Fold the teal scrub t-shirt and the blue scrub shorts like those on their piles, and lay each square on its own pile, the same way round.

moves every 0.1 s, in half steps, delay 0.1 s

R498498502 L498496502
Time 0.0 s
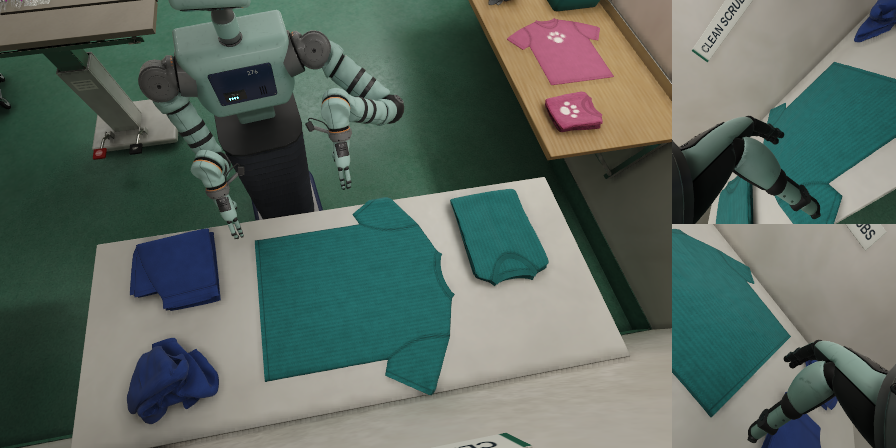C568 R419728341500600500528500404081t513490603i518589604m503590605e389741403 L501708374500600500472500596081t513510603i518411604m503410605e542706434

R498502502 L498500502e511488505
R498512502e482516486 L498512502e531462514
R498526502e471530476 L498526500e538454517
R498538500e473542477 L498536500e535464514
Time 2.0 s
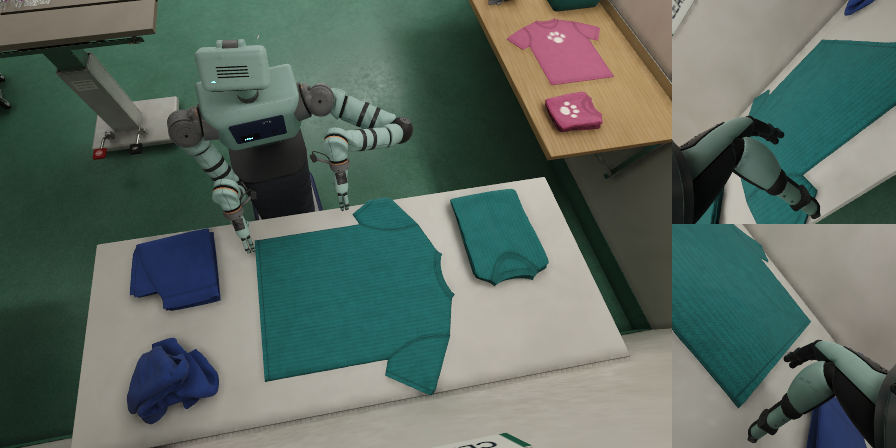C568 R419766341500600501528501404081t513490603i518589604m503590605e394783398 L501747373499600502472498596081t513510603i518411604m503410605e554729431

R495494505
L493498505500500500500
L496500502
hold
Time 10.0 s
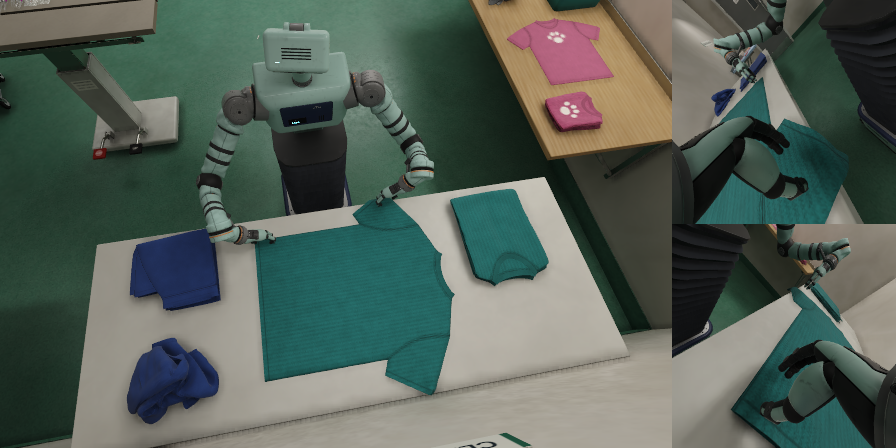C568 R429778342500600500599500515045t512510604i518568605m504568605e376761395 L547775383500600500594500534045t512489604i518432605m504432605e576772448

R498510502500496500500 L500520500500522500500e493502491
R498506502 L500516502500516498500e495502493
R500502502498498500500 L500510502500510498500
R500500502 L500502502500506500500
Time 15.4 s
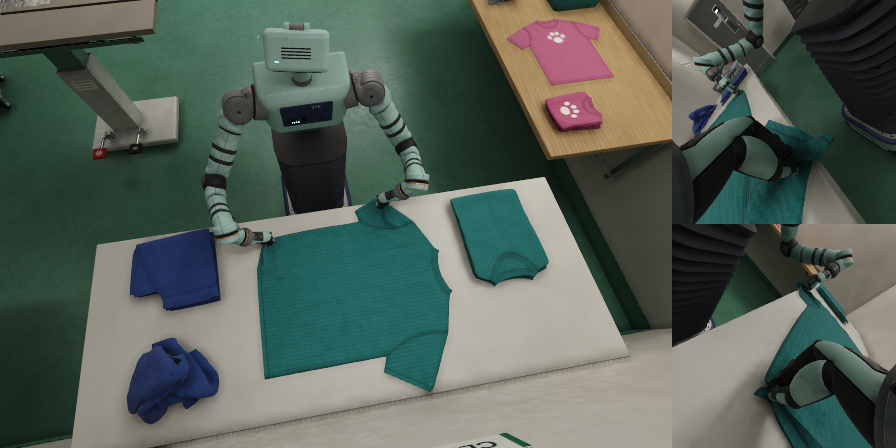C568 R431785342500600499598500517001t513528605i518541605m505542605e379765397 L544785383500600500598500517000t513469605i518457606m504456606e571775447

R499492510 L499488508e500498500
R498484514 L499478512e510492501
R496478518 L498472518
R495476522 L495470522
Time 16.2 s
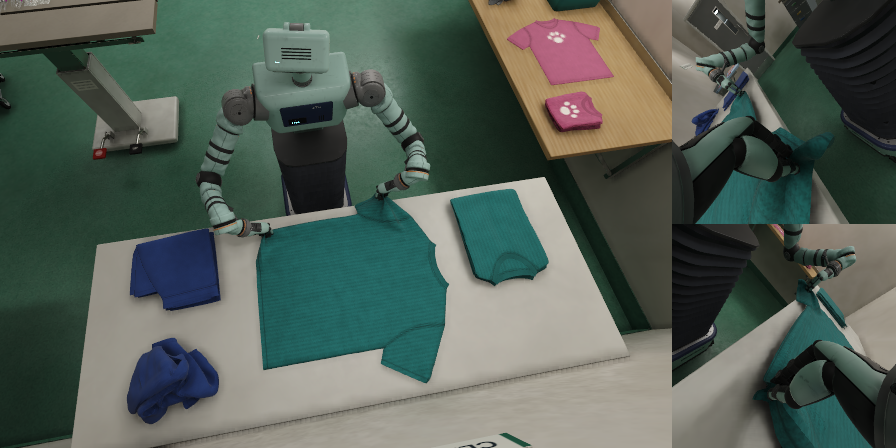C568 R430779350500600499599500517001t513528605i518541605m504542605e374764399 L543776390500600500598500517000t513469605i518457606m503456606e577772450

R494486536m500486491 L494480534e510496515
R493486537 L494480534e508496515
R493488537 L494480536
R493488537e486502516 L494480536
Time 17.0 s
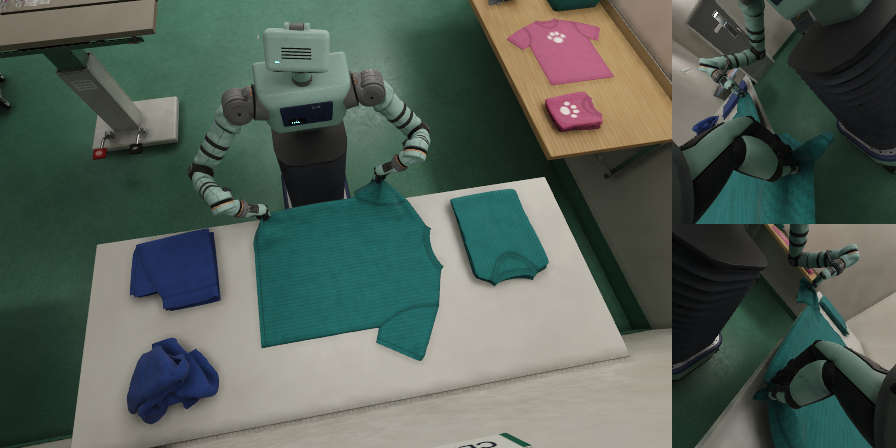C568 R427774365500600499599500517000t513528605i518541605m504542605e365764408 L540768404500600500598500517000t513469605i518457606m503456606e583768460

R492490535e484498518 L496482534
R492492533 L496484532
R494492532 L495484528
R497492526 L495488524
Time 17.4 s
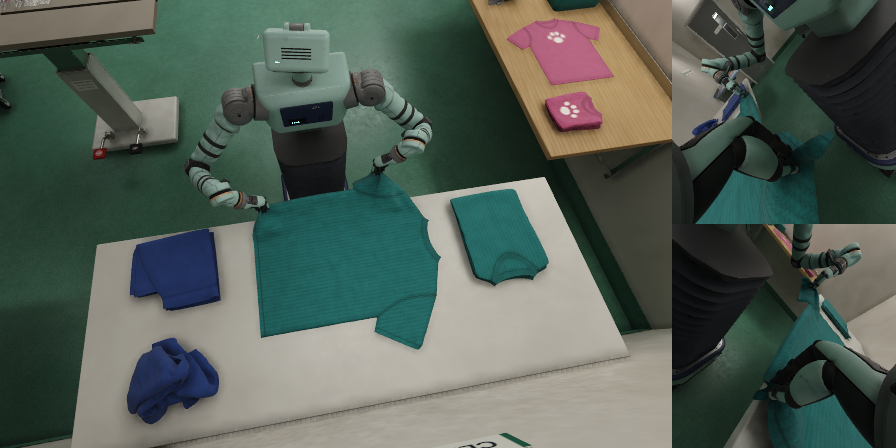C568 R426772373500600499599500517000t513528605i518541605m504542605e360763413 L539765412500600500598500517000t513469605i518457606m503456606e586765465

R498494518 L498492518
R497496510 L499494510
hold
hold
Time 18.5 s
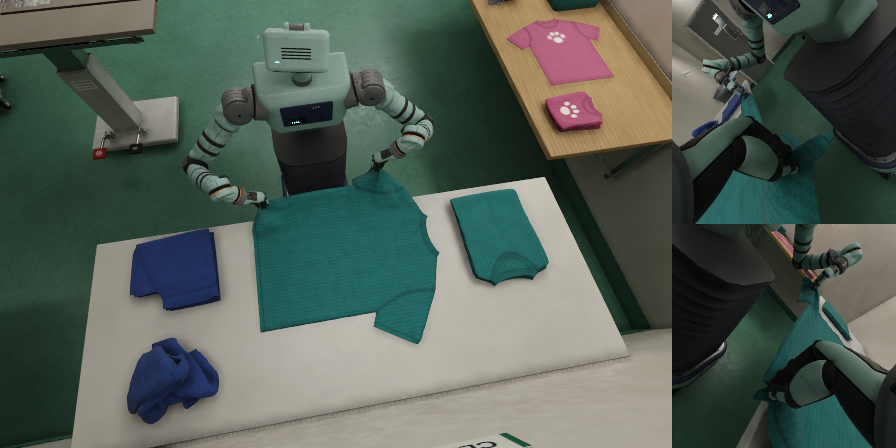C568 R425771376500600500598500517000t513528605i518541605m504542605e359763414 L539763414500600500598500517000t513469605i518457606m503456606e587764466

R499488490512504503500 L505468478508494501500e514474463
R500486486514506504500 L506464470508494501500
R500486484514506502500 L506462464510494501500
R500486482516506504500 L507464461510492501500
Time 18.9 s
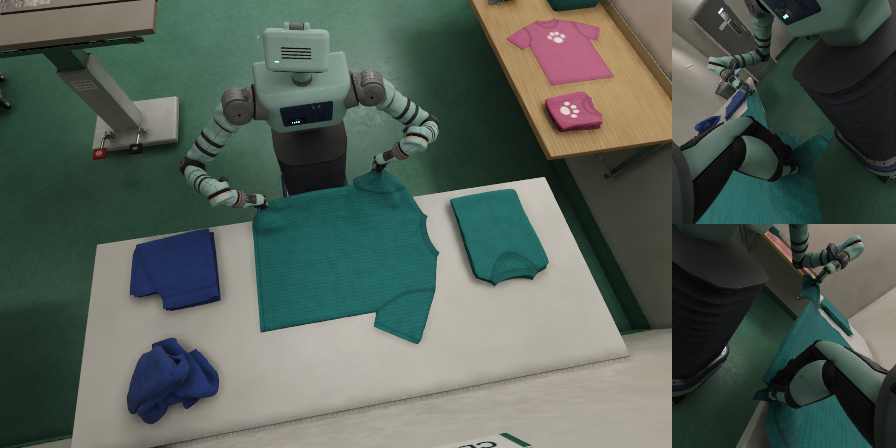C568 R425769373498599510599501513000t513528605i518541605m504542605e358757408 L540756408499600507598499521000t513469605i518457606m503456606e592755456

R500486480518508504500 L507468459510492501500
R501488478516508504500e510484471 L507472457510492501500e504470452
R503488476516506504500 L507476455512494501500e500474452
R503488474516506504500 L508478453512494501500e498472453
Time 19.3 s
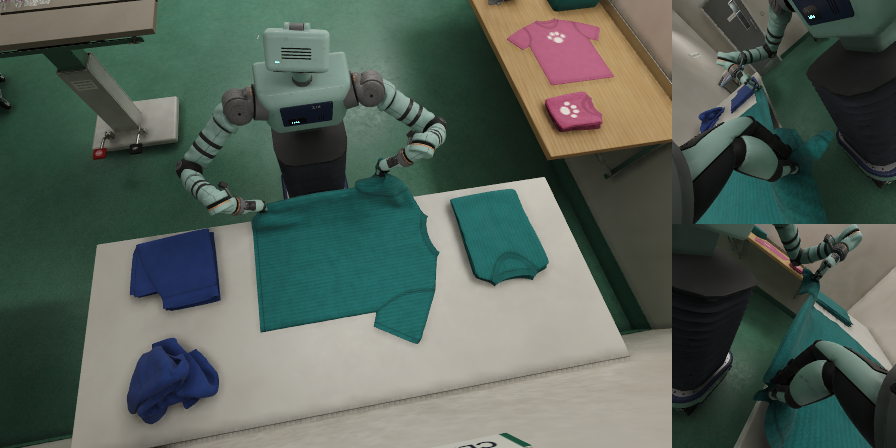C568 R426767369496598522600502509000t513528605i518541605m504542605e359753403 L541750399498599515596498527000t513469605i518457606m503456606e593749448

R503488472514506504500 L510480449510492501500e495472455
R505490472513506506500 L510482449510494501500e492474453
R506490470515506506500 L508486449512494499500e488476452
R504492470516506504500 L508490447512494499500e484478452
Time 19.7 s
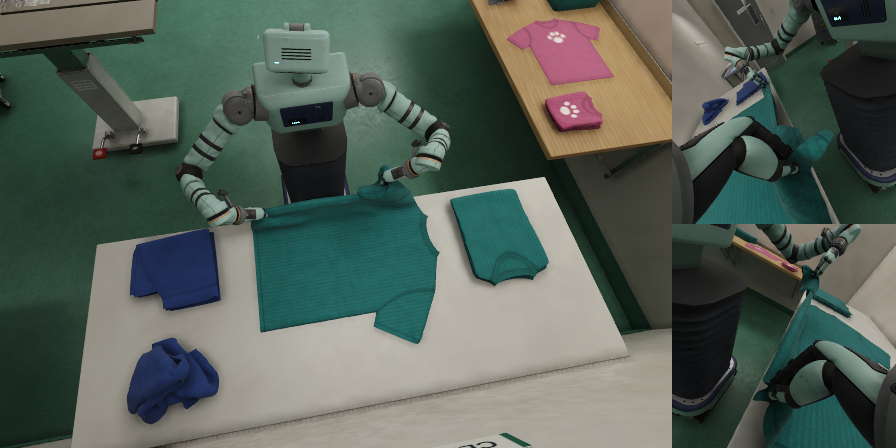C568 R427765362493593535600506504000t513528605i518541605m504542605e363747395 L544746386496597526595496531000t513469605i518457606m503456606e592741435

R503496472514504504500 L510494447510496501500
R505500472512502503500 L508500449508496501500
R505502472512502503500 L508504449508498501500
R505504472512500501500 L510508449508500501500
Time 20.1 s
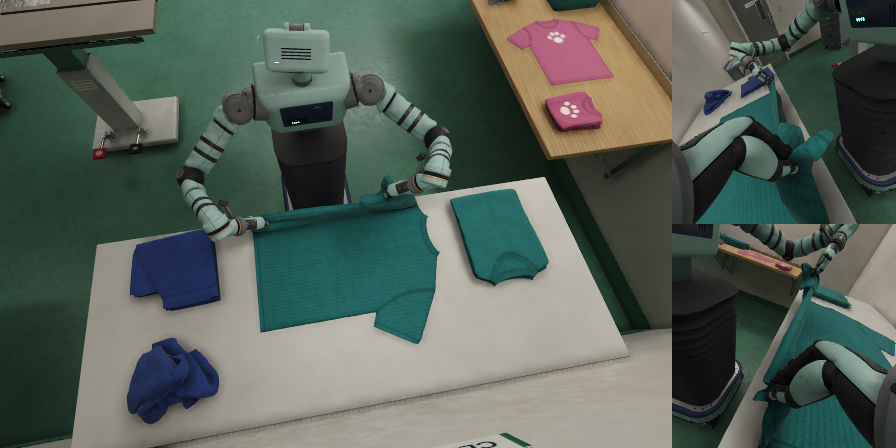C568 R428765356492589545600508502000t512528605i518541605m504542605e367744390 L545746376494594533594494533000t513469605i518457606m503456606e589737428

R505504472510500501500 L508514449508500501500
R503506472510500503500 L508516449508500501500
R503508474512500503500 L508516451508500501500
R505508476512500501500 L508518453506500501500e457496453
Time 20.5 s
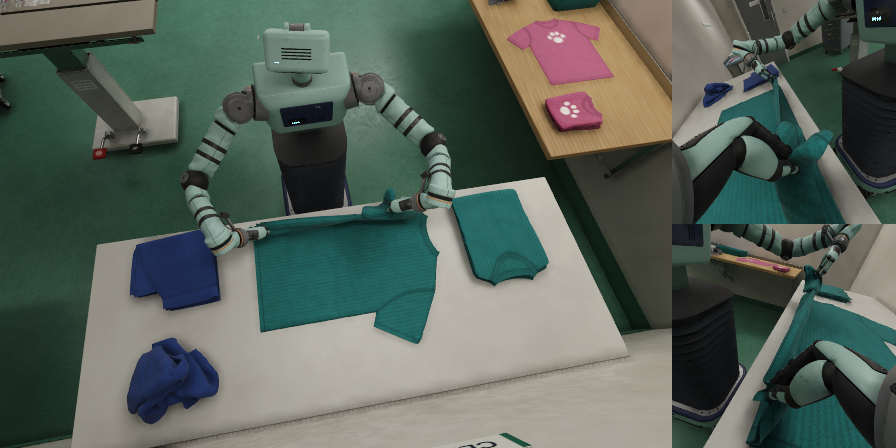C568 R429766349490584553600509503000t512528605i518541605m504542605e373742384 L548749364493591540594493533000t513469605i518457606m503456606e584734419

R505510478512500501500 L507522457
R503514478510500503500 L507526461
R502514480510500503500 L506528466
R502512486510500501500 L505526472
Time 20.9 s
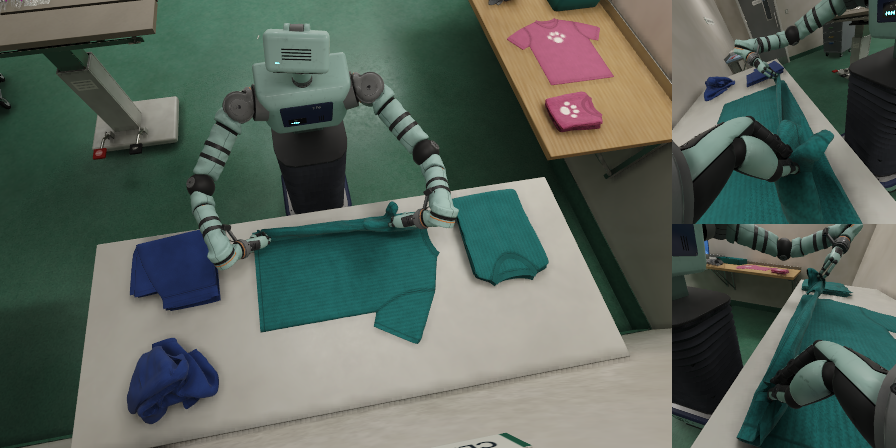C568 R430769344489578561599510504000t512528605i518541605m504542605e380740380 L550754353492590543594493533000t513469605i518457606m503456606e575733410

R503510490506500501500 L505520478
R501506494504500502500 L501512488
L498504498
hold
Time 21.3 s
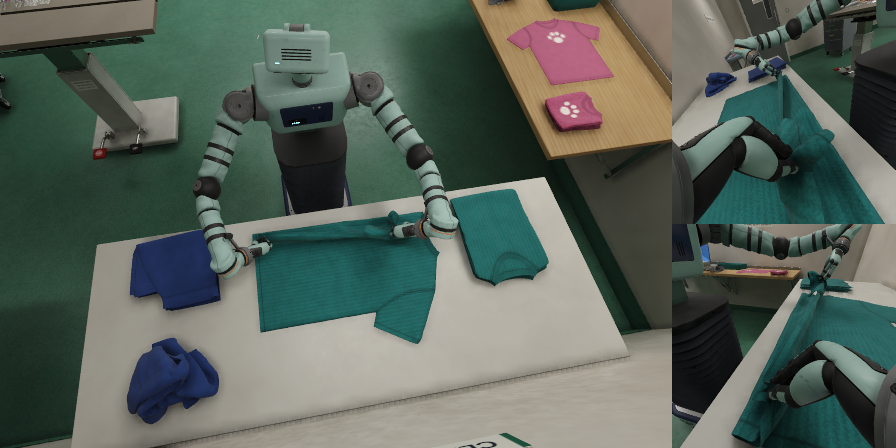C568 R431772341488574566599511505000t512528605i518541605m504542605e386739377 L551759348492590543594493533000t513469605i518457606m503456606e570733405

L500496504
hold
hold
hold
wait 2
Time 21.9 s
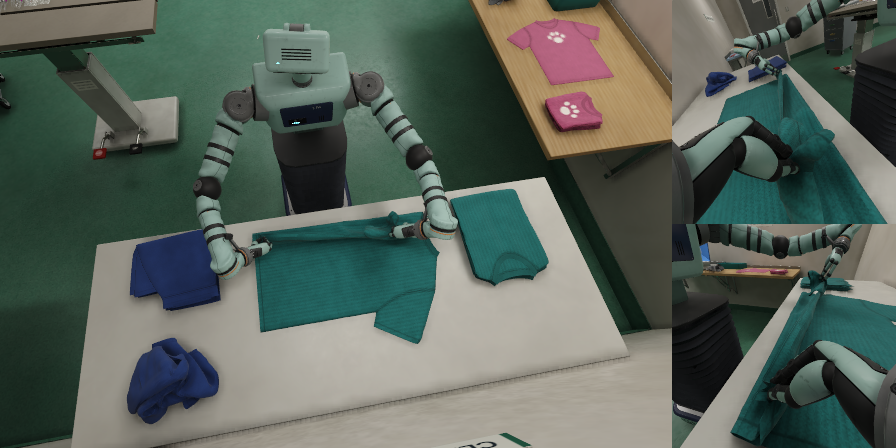C568 R430772341488574566599512505000t512528605i518541605m504542605e386739377 L550760348492590543594493533000t513469605i518457606m503456606e570733405

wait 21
R499490506498500500500 L499484510
R499482508496500500500 L498468516496500500500
R499476512494500497500 L498456520494500497500
R498474514492500497500 L495450526494500499500
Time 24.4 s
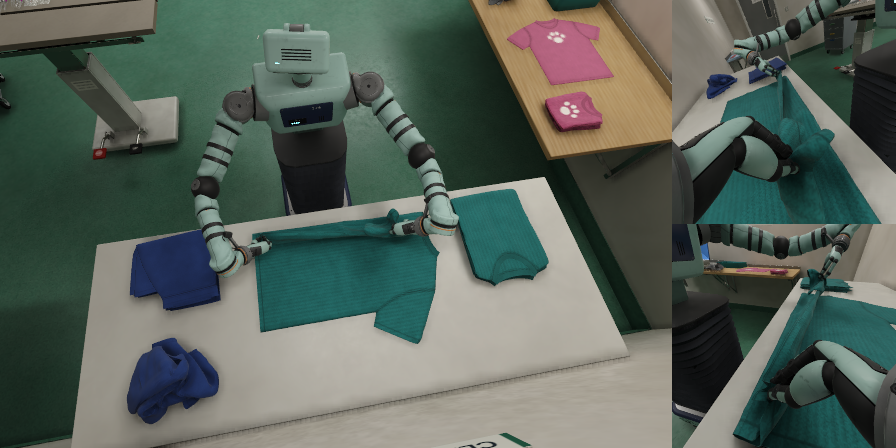C568 R430770342488576564599511504000t512528605i518541605m504542605e384738377 L550756349493591541594493533000t513469605i518457606m503456606e572732407

R496474516492500499500 L494448532494500499500
R496474518492500499500 L496450534494500499500
R496474518492500497500 L496456534492500499500
R498480520492500499500 L494462536492500499500
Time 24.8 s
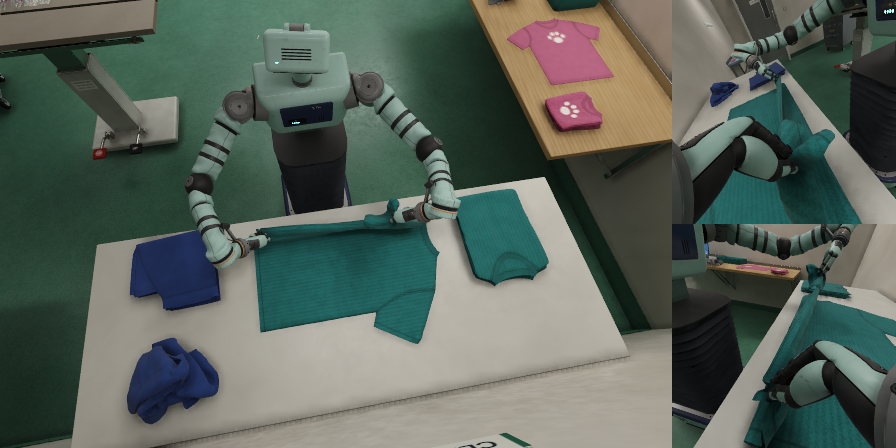C568 R430765344489580559599510504000t512528605i518541605m504542605e379738379 L549745356494593536594493533000t513469605i518457606m503456606e579730412

R497482522490500499500 L493466537494500499500e518504520
R495486524490500497500 L495472538494500499500
R495488522492500497500e486514514 L493480537492500499500
R495490522492500499500 L493486537492500499500
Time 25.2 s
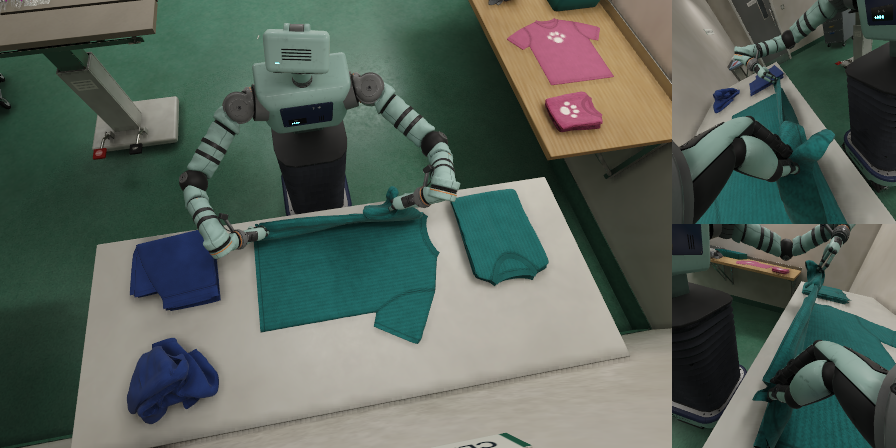C568 R429762349491584553600509503000t512528605i518541605m504542605e373738383 L548739363495595531594494533000t513469605i518457606m503456606e584730417

R495496524490500499500 L495492540
R495498526490500499500 L495498542498500500500
R494504530492500499500 L492508547498500500500
R494508534492500497500 L492518551
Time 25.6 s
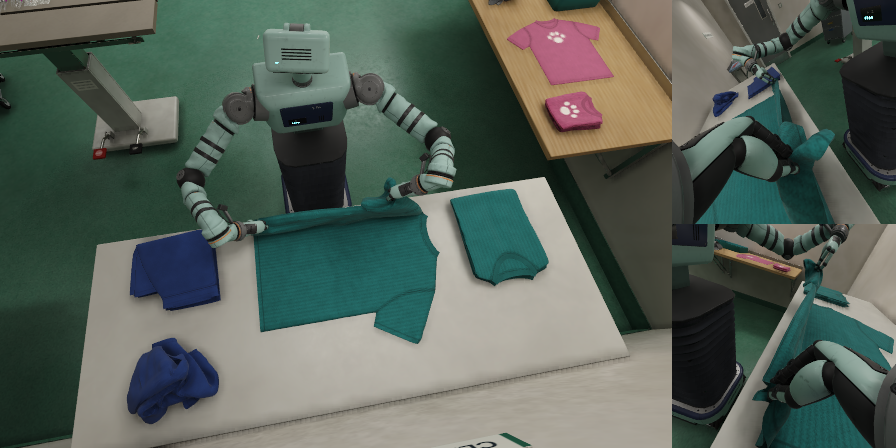C568 R428762354492588546600508502000t512528605i518541605m504542605e368742388 L546739373496596527594494534000t513469605i518457606m503456606e589733426

R494512532492500497500 L493524545
R495514524492500499500 L494528536e503534525
R499512512498500500500 L498528514504498500500
R500512498506502503500m501485491 L503528494508498501500
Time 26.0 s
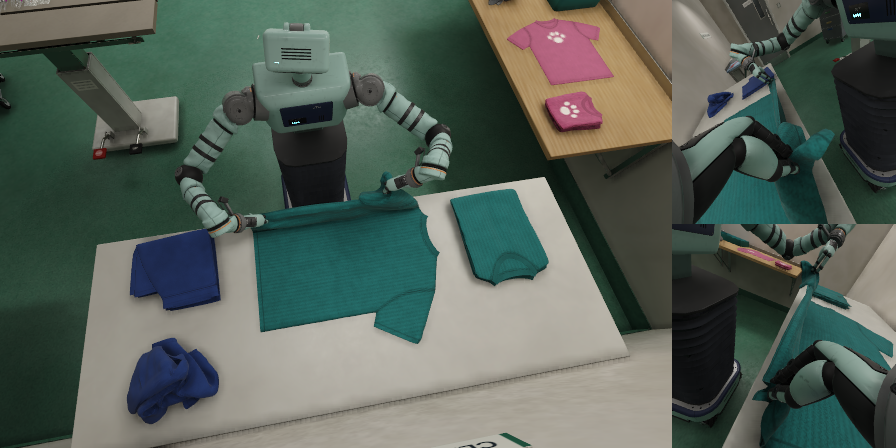C568 R427765359493591541600507502000t512528605i518541605m504542605e364745392 L545745380496596527594495534000t513469605i518457606m503456606e591738432

R502512486512504503500 L505530476510498501500
R504512480512502503500 L507530463510496501500
R502510480512502503500 L507528461510496501500
R502510482514504504500 L507528463508496499500
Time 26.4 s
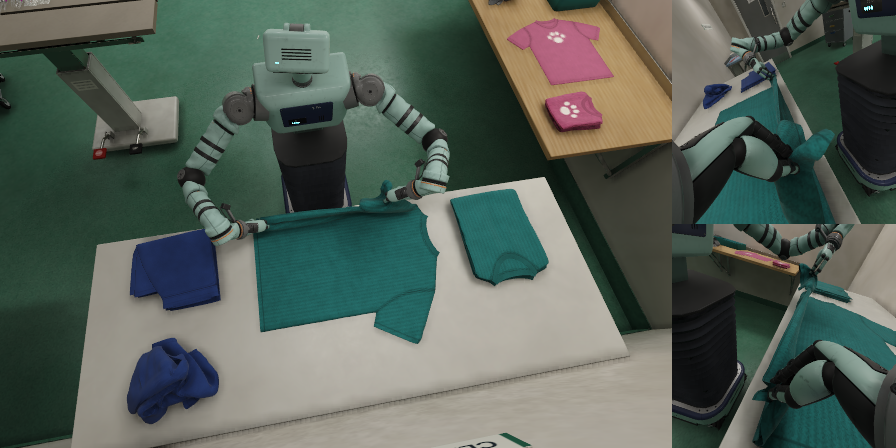C568 R428768356492587549600509500000t512528605i518541605m503542605e367745390 L546752374494594535593493536000t513469605i518457606m503456606e589741429

R502510482511504505500 L506530464508496499500
R502512484511502505500 L506530466506496499500e471512470
R502512486511502505500 L506530468506496499500e469512470
R504510486510504503500 L506530470506496499500
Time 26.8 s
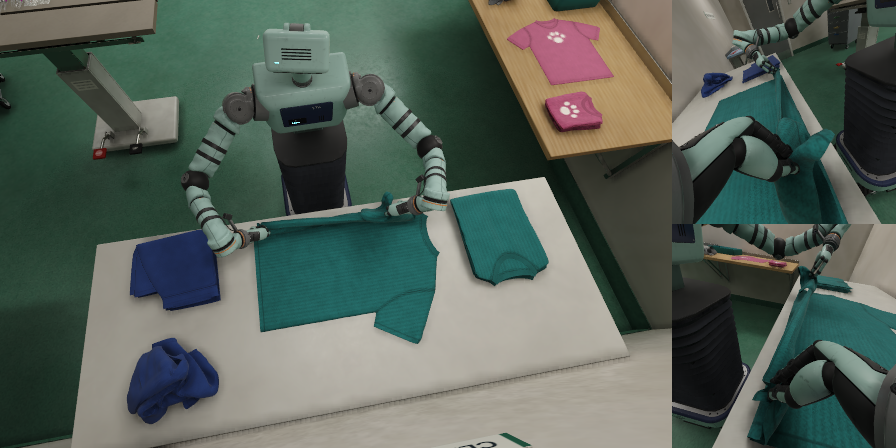C568 R429772351489580559599514499000t512528605i518541605m503542605e373744385 L548760365493591542592490538000t512469605i518457606m503456606e582743421

R502512486510504503500 L504530470506498499500
R502512486509502505500 L506528468504498498500
R502512484509502505500 L506528468504496498500
R502514484509504505500 L506530468502496498500
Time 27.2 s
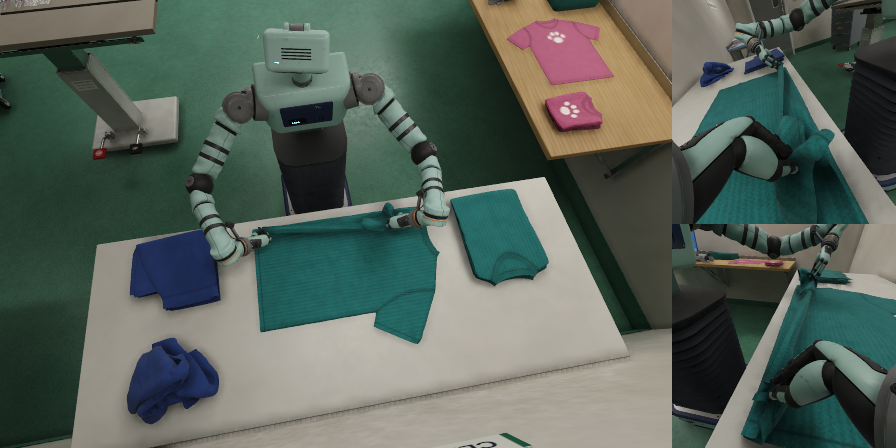C568 R429774348488575565599516498000t512528605i518541605m503542605e376743383 L549767358492589545591488539000t512469605i518457606m503456606e578743417

R502514486509504505500 L506530470500496498500
R502514486507504505500 L506528470500494496500
R502514486507502505500 L505526472
R499512488505502505500 L503522476498496498500
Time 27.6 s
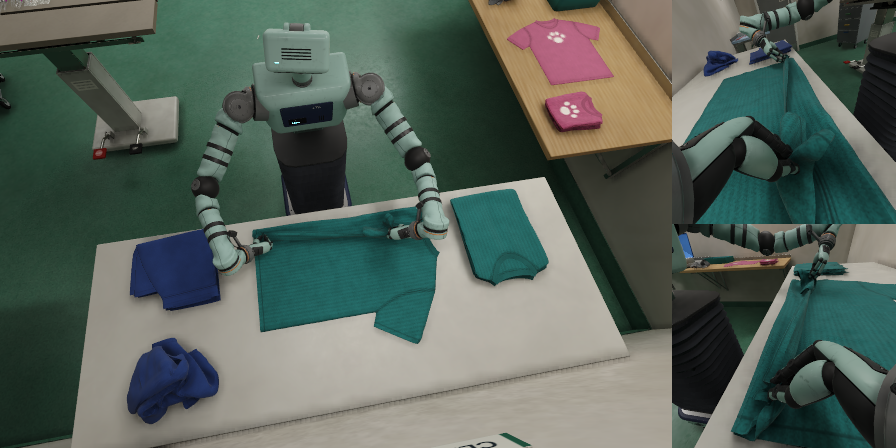C568 R430778344488570570598520497000t512528605i518541605m503542605e382742380 L550774351491588547590486542000t512469605i518457606m503456606e571743411

R501508490503502504500 L502518482
R501504494504502502500 L503512488498498498500
R500502500 L502504496
hold
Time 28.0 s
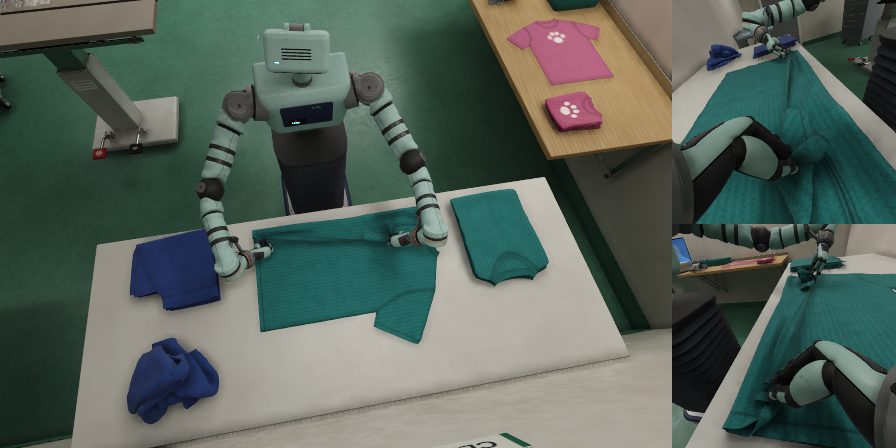C568 R430781342487567573597523496000t512528605i518541605m503542605e388742377 L551779347491588546589486544000t512469605i518457606m503456606e566742406

hold
L500496504
hold
R500496502
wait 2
Rt506539478i496476485m501488492 Lt506461477i496526485m501513492
Rt503522490i499492495m501501497 Lt503480490i498509495m500501497
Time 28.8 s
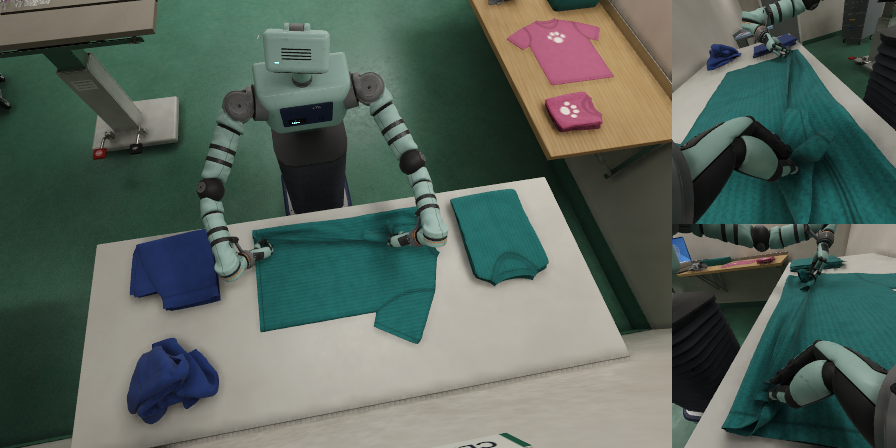C568 R430780342487567573597523496000t512528605i518541605m503542605e388742377 L551779347492588546589486544000t512469605i518457606m503456606e566742406

R500496502t501496499i500515501m500513500 L500496502t501506499i500486501m500487500
Rt500483500i500522501m499522500 Lt500518499i500478499m500483499
Rt500480500i499523499m499520500 Lt501522500i501477499m500482500
Rt500485500i498516499m500513500 Lt500516500i500486499m500487499
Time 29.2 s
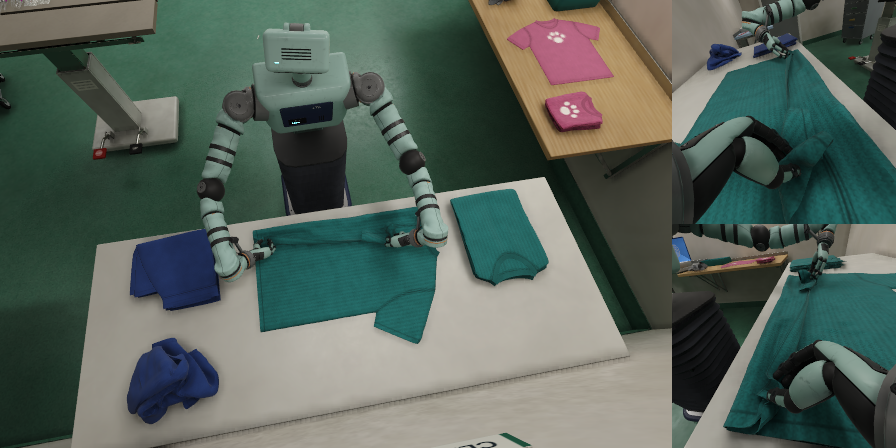C568 R430780342487567573597523496023t513522605i519557606m503558605e388741377 L551779347492588546589486544023t513477604i518442606m503443605e566742406

Rt500495500i499506499m500504500 Lt500506500i500495500m500494500
hold
Lt500499500i500501500
hold
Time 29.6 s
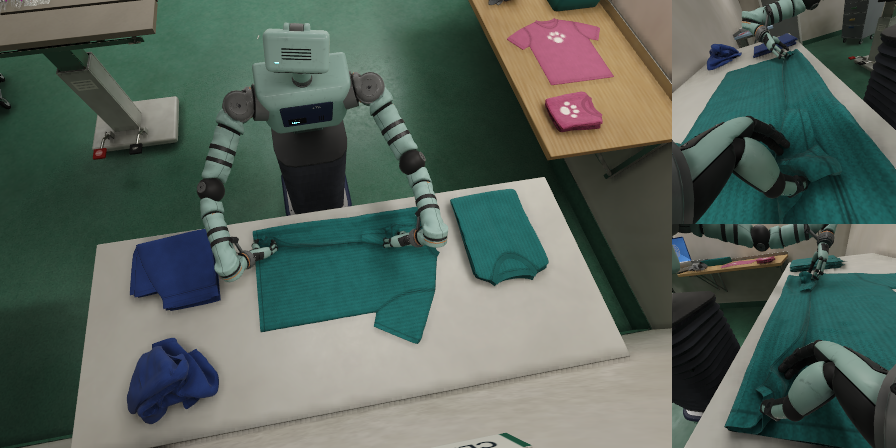C568 R430780342487567573597523496041t513513605i518566605m503566605e388741377 L551778347492588546589486544042t513488604i518433605m503434605e566742406

hold
hold
R500496502
R500496500 L500496502
hold
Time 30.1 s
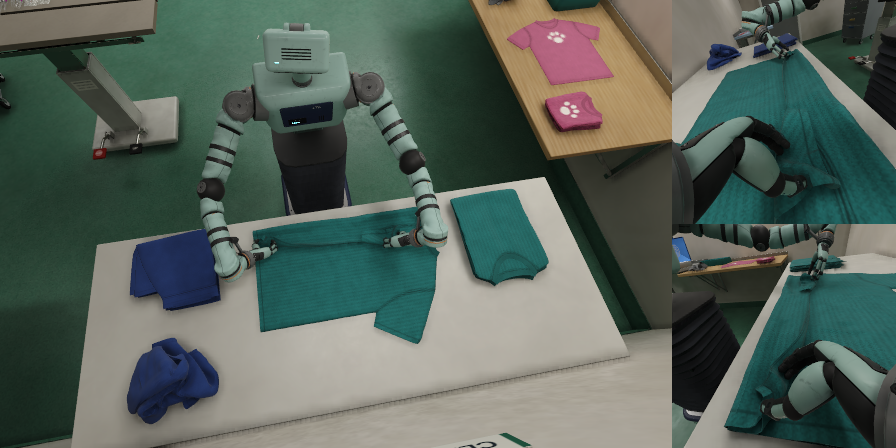C568 R430780341487567573597523496041t513513605i518566605m503566605e388741377 L551778346492588546589486544040t513487604i518434605m503434605e566742406

L500494502
R500496502
hold
hold
R502496502
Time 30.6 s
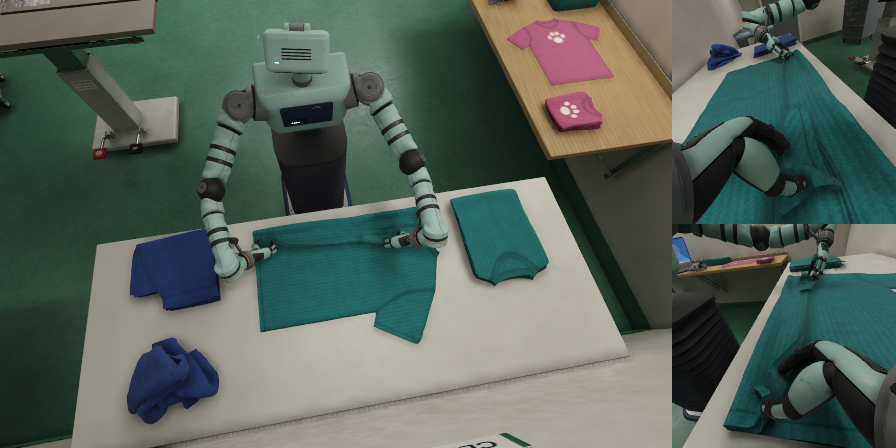C568 R430780341487567573597523496041t513513605i518566605m503566605e389741377 L551778346492588546589486544040t513487604i518434605m503434605e566741406

hold
R500498502
hold
hold
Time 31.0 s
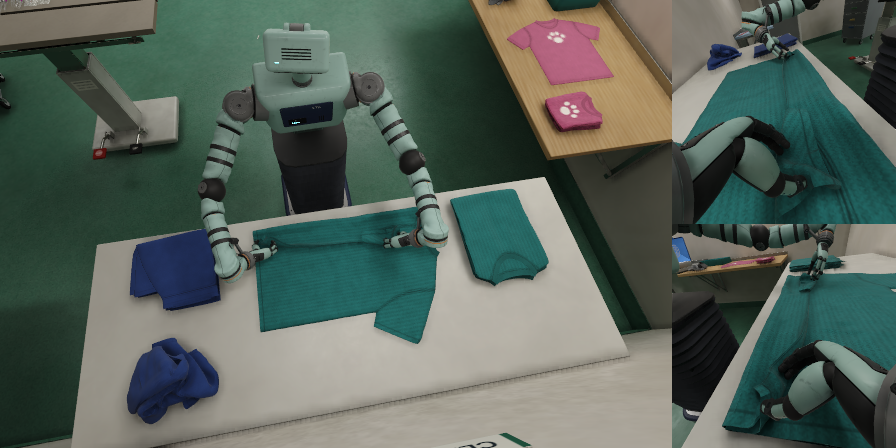C568 R430780341487567573597523496041t513513605i518566605m503566605e389741377 L551778346492588546589486544040t513487604i518434605m503434605e566741406

R500496504
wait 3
R500490498494502501500 L500488500496498498500
R499484492488504501500 L501482494491494495500
R499480488484504502500 L501476488487490494500
R500476484480506502500 L504472486485488492500
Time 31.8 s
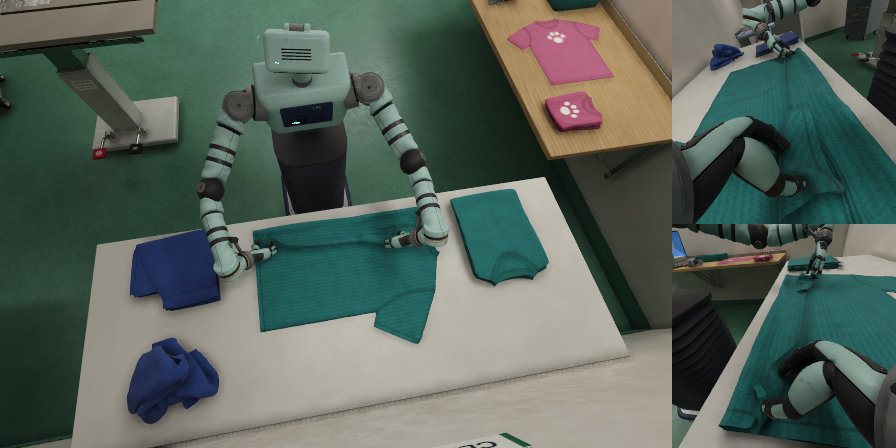C568 R430779339488570570597523494041t513513605i518566605m503566605e387741377 L551777345492590543588485546040t513487604i518434605m503434605e567741407

R500472480476508501500 L502468486483486492500
R501472478474510501500 L499470490483484492500e509514511
R501472478474510501500 L499472494483482494500e508518515
R501470478474510501500 L499472494481482494500
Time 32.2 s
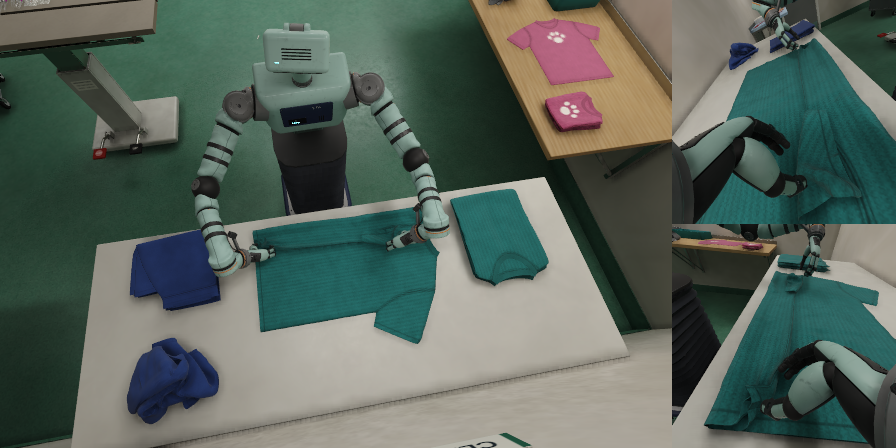C568 R430774334491581557596522484041t513513605i518566605m503566605e383739378 L552771341494595531581486557040t513487604i518434605m503434605e570743409

R501470478474512501500 L500472496481480494500
R501472478474512501500e493508505 L498474498483480494500
R501472478474512501500e495508505 L496476498483482494500
R503474478474510499500 L496478498482482496500
